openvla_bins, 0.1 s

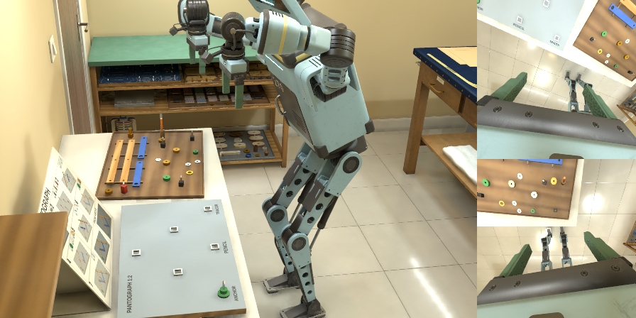R -152 -347 2236, -2 88 48, -37 -45 81, 103. L -18 -183 1774, -2 88 47, -32 -45 83, 110. Base. Camera 1067, 1 -88 -47

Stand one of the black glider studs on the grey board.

127 144 136 128 108 117 147 128 128 128 128 128 128 255 128 128 128
